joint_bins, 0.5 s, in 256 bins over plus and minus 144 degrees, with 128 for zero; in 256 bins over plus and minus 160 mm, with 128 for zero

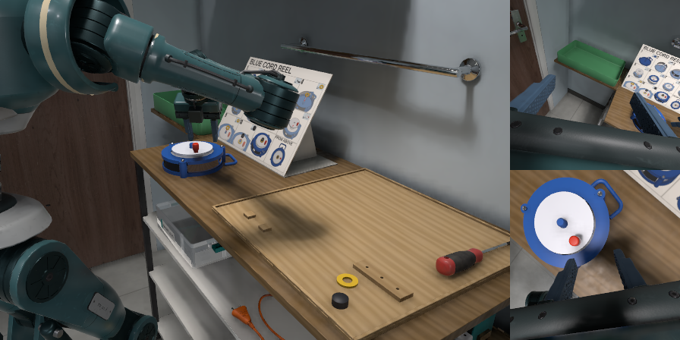R joints 47 57 -58 122 -127 81 45, 444 -218 116, 36 9 -93, 23 -97 0, 54. L joints 30 82 -2 137 -111 56 36, 450 265 418, 87 -32 -37, -35 -94 -1, 110. Torso joints 383. Base. Camera -541 -697 459, 88 30 -38, 32 -95 0

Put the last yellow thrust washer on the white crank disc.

120 145 132 136 131 124 143 126 128 128 128 128 128 128 128 255 128 128 128 128
